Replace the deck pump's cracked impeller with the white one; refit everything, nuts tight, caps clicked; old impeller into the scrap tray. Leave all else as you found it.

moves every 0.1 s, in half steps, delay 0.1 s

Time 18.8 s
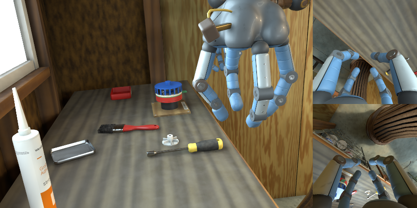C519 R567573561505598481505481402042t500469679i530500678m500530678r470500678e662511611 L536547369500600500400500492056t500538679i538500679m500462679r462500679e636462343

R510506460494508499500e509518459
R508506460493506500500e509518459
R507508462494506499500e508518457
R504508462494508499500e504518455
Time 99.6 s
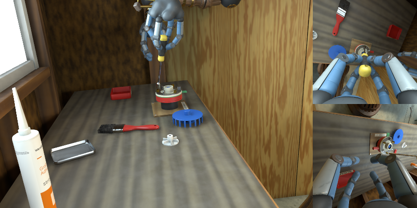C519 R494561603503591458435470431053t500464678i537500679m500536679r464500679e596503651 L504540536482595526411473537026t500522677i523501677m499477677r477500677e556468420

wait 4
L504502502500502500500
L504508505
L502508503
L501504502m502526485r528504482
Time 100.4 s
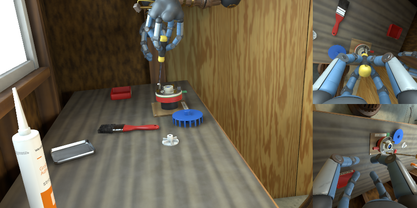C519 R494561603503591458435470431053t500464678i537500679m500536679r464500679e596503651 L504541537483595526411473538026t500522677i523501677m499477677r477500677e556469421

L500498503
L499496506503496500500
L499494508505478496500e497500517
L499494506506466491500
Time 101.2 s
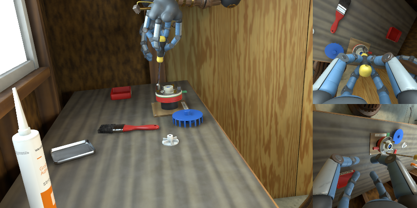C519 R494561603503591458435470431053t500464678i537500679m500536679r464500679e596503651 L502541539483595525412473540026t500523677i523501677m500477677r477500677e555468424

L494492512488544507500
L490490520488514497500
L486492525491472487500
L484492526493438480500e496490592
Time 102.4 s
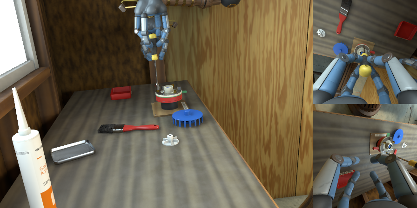C519 R494561603503591458435470431053t500464678i537500679m500536679r464500679e596502651 L495540550500600502412499547026t500523677i523501677m500477677r477500677e556464463

L505496494500482503500
L505496496501492502500
Lt500482489i473495483m502524485r528505482
hold
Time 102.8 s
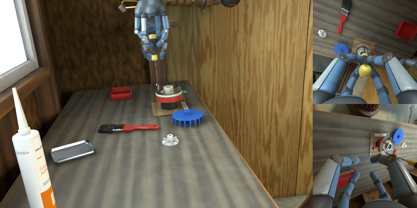C519 R494561603503591458435470430053t500464678i537500679m500536679r464500679e596502651 L495540550499600501409499541026t500523677i523501677m500477677r477500677e556464463

hold
L503502498e503498520
Re490502497 L505504496500494500500
L505502496500460500500e503502518
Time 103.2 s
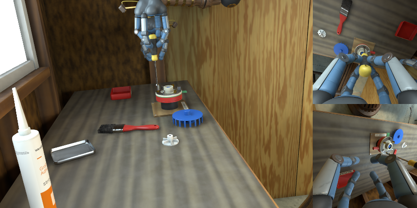C519 R494561603503590458435469431053t500464678i537500679m500536679r464500679e596502651 L495540550500600501409499541026t500523677i523501677m500477677r477500677e557464464

L505498496500424500500
L503492498500408500500
L505496496500406500500e503502520
L503496498500406500500
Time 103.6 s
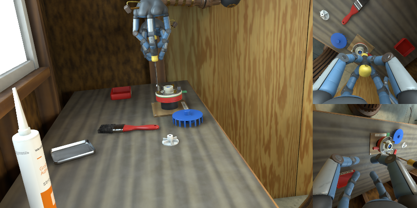C519 R494561603503591458435470430053t500464678i537500679m500536679r464500679e596502651 L495541550500600500401500486026t500522677i523501677m500477677r477500677e557464464

L503496498500406500500e504500522
L505498496500406500500
L505498496500406500500
L505498496500406500500e505502516
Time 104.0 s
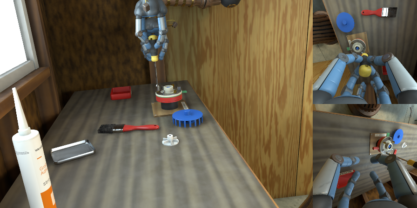C519 R494561603503591458435470431053t500464678i537500679m500536679r464500679e596502651 L495541550499600500428499430026t500522677i523501677m500477677r477500677e557463464

L503498498500406500500
L503496498500406500500e506498518
L506496498500406500500
L506496498500406500500
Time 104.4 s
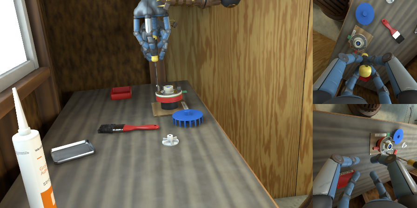C519 R494561603503591458435470431053t500464678i537500679m500536679r464500679e596502651 L495541550500600499501499400026t500522677i523501677m500477677r477500677e557463465

L506498498500406500500e506502515
L503498498501406502500
L503496498501406502500
L503498498502406499500e505504516
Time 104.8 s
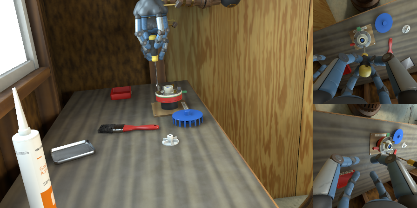C519 R494561603503591458435469431053t500464678i537500679m500536679r464500679e596502651 L495541550500600499567499426026t500522677i523501677m500477677r477500677e557463465

L503498498502406499500
L504496499500406500500
L504496499500406500500e505504516
L503496498501406502500
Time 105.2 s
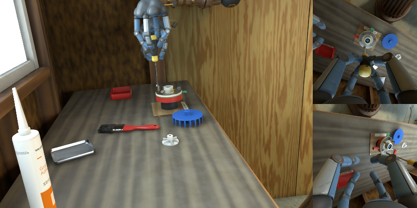C519 R494561603503591458435470431053t500464678i537500679m500536679r464500679e596502651 L495541550501600499598499480026t500522677i523501677m500477677r477500677e557463466

L503496498501406502500e501500514
L503498498500406500500
L503496498500404500500
L503496498501404502500e501502512
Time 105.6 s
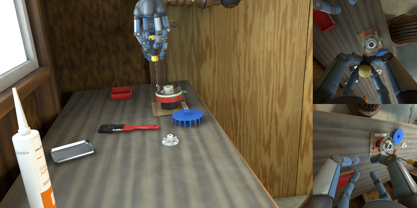C519 R494561603503591458435470431053t500464678i537500679m500536679r464500679e596503651 L495541550501600499582499557026t500522677i523501677m500477677r477500677e557463466

L505498496501406502500
L505498496501406502500
L503498498500404500500t500490495i484498492m501514493r517503491e505498514
L503498498500406500500t500499499i498500499m500502499r502500499
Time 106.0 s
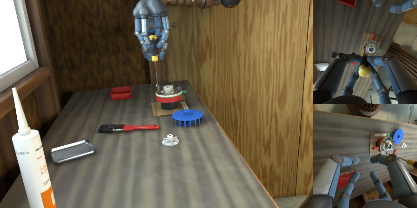C519 R494561603503591458435470431053t500464678i537500679m500536679r464500679e596502651 L495541550501600500523499597026t500522677i523501677m500477677r477500677e557462465

L503498498500416500500t500501500i501500500m500499500r499500500
L505498496500450500500t500501500i501500500m500499500r499500500
L502498496501484502500t500501500i501499500m500498500r499501500
L503498498501498502500t500502499i502499499r498501499
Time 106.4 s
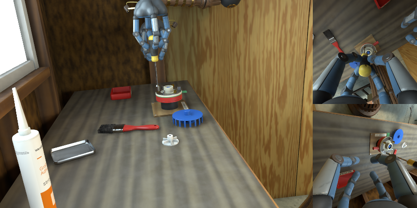C519 R494561603503591458435469431053t500464678i537500679m500536679r464500679e596502651 L495541550501600500474500596030t500525678i525501678m500475678r474499678e557462465

Lm500498499
hold
Lt500502501i501500501m500498501r498500501
Lt500503501i502500501m500497501r498500501
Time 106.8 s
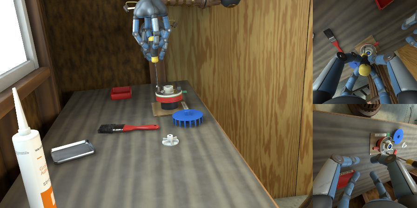C519 R494561603503591458435470431053t500464678i537500679m500536679r464500679e596502651 L495541550500600501474499596034t500527677i527500677m500473677r472500677e557462465

L505498496500524500500t500503502i503500502r497500502
L505496496500564500500m500498501r498500501e505502516
L505496496500588500500t500502501
L503496498500592500500r499500500
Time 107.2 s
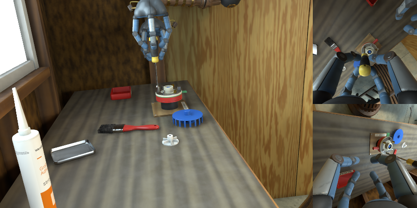C519 R494561603503591458435470431053t500464678i537500679m500536679r464500679e596502651 L495541550501600501514499599040t500530679i530500679m500470679r470500679e557462465

L505498496500592500500e504504519
L505498496500594503500i501500500
L503496498500594503500
L505498496500592500500e503506520
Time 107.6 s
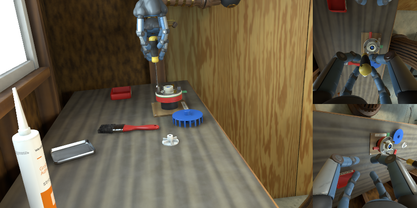C519 R494561603503591458435470431053t500464678i537500679m500536679r464500679e596502651 L495541550500600500569500572041t500531679i530500679m500470679r469500679e557462465

L505498496500592500500
L503496498500594500500
L503498498500594500500e504502519
L503498498500592500500
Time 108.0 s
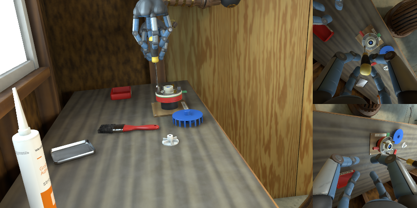C519 R494561603503591458435470431053t500464678i537500679m500536679r464500679e596502651 L495541550500600500600500500041t500531679i531500679m500470679r469500679e557462465

L503496498500592500500
L505500496500594500500
L505498496500594500500e503502518
L505498496500592500500
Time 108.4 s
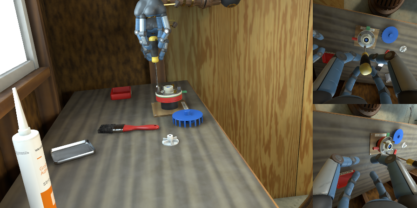C519 R494561603503591458435470431053t500464678i537500679m500536679r464500679e596502651 L495541550500600500576499434041t500531679i531500679m500470679r469500679e557463465

L504496499501592502500
L503498498500594500500e505502516
L503498498500594500500
L503494498500592500500
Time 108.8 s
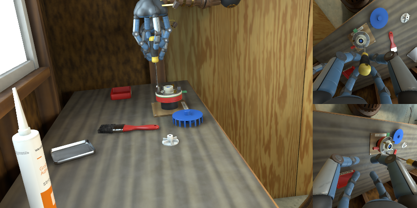C519 R494562603503591458435470430053t500464678i537500679m500536679r464500679e596502651 L495541550500600500523500403041t500531679i531500679m500470679r469500679e557463465

L505498496500592500500e503506518
L505500496501594502500
L504498499501594502500
L503498498500592500500e504502519
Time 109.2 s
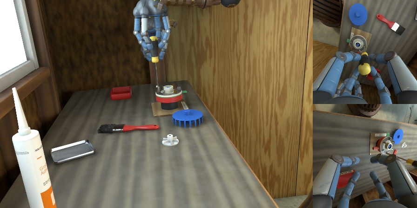C519 R494561603503591458435470431053t500464678i537500679m500536679r464500679e596502651 L495541550500600500446500416041t500531679i531500679m500470679r469500679e557464464

L503496498500592500500
L503496498501594502500
L505498496501594502500e501504514
L505500496500592500500t500497500i498500500m500503500r503500500
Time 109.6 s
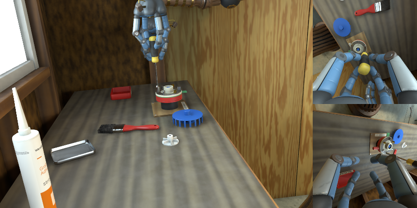C519 R494561603503591458435470431053t500464678i537500679m500536679r464500679e596503651 L495541550500600500404500472041t500531679i531500679m500470679r469500679e557463464

L505498496500592500500t500495500i495500500m500505500r505500500
L506500498501592502500t500495500e502504513
L503496498501564502500t500495500i495500500m500505500r505500500
L503496498500526500500t500499499i498500499m500502499r502500499
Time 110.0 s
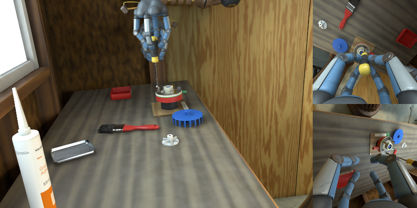C519 R494561603503591458435469431053t500464678i537500679m500536679r464500679e596502651 L495541550500600500406500534031t500525679i526500679m500474679r474500679e557463464

L503498498500476500500t500494497i491500496m500509496r509500496
L503498498500432500500t500489494i483500491m500517491r517500491
L503496498500412500500t500485492i478500488m500522488r522500488e505500514
L503496498498406501500
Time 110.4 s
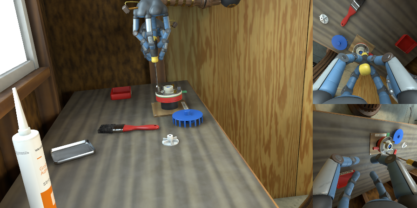C519 R494561603503591458435470431053t500464678i537500679m500536679r464500679e596502651 L495541550501600500400501503026t500523678i524500678m500477678r476500678e557464464

L505496496498406501500
L506496498500406500500e505502514
L503496498500406500500
L503496498500408500500t500487493r521499488
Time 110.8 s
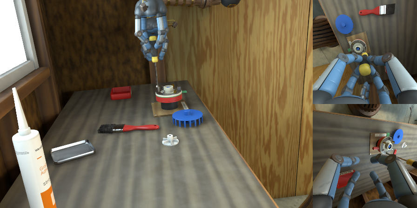C519 R494561603503591458435469431053t500464678i537500679m500536679r464500679e596502651 L495541550500600500429500430026t500523677i524500678m500478678r476501678e557463465

L505498496500408500500e503500518
L505498496500406500500
L503496498501406502500
L503496498500406500500e504502519
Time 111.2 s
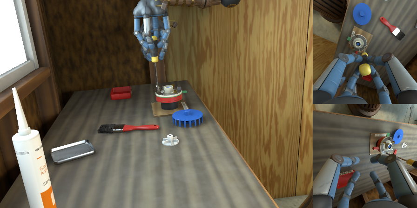C519 R494561603503591458435470431053t500464678i537500679m500536679r464500679e596502651 L495541550500600500483500401026t500523677i524500678m500478678r477501678e557463464

L503498498500406500500
L504496499500408500500
L505496496500408500500e503502518
L503498498500406500500
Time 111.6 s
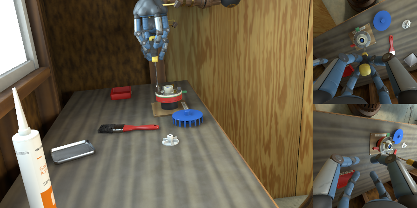C519 R494561603503591458435470431053t500464678i537500679m500536679r464500679e596502651 L495541550500600499559499419026t500523677i524500678m500478678r477501678e557463465

L503496498500406500500e506500515
L505498496500406500500
L505498496501408502500e501500514
L505498496501408502500
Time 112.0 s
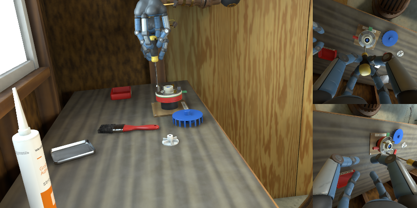C519 R494561603503591458435469431053t500464678i537500679m500536679r464500679e596501651 L495541550501600499595499470026t500523677i524500678m500478678r477501678e557463465

L503496498500406500500i479501488r521498489
L503496498500406500500e504500519
L504496499500406500500
L505496496501408502500
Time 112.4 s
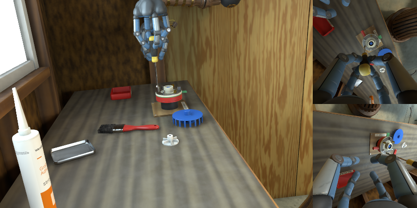C519 R494561603503591458435469431053t500464678i537500679m500536679r464500679e596502651 L495540550501600500588500548026t500523677i524500678m500478678r477500678e557462465

L505498496501408502500e501502512
L503498498500406500500
L503498498500406500500
L503498498500406500500t500491495i485501492m499514492r515499492e504500512
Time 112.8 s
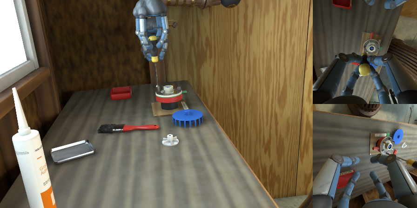C519 R494561603503591458435470431053t500464678i537500679m500536679r464500679e596502651 L495541550501600500535500594026t500523677i524500678m500478678r477500678e557462465

L505498496501406502500t500497499i495500498m500504498r504500498
L505496496501410502500t500501500i501500500m500499500r499500500
L505496496500440500500t500501500i501500500m500499500r499500500
L503498498500476500500t500502500i502500500m500499500r499500500
